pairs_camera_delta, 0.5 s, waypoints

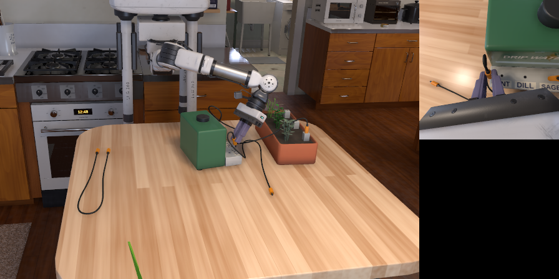R 95 -4 1585, -50 87 2, -59 -35 73, 12. Base. Camera 737, 4 -92 -40

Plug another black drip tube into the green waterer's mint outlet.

position x=-13 y=-1 z=+33 rotation rx=-8.5 ry=-24.5 rz=-0.5 grip=-12
